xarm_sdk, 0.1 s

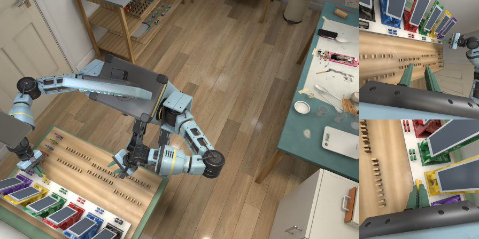R 604 -266 105, 26 42 -87, 96 0 29, 4. L 442 110 247, 33 -64 -69, -29 -77 57, 30. Base. Camera 689 594 1417, -46 -24 -86, -44 90 -1
right.set_servo_cartesian([603.7, -266.2, 104.8, 161.6, -23.4, 97.6])
right.set_gripper_position(30)
left.set_servo_cartesian([441.8, 110.4, 246.9, 140.6, -26.2, -0.7])
left.set_gripper_position(236)
base.move(0.0, 0.0, 0.0)

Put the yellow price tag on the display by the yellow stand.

right.set_servo_cartesian([611.3, -260.0, 84.7, 158.6, -23.3, 98.8])
right.set_gripper_position(1)
left.set_servo_cartesian([441.6, 109.9, 247.2, 140.5, -26.3, -0.6])
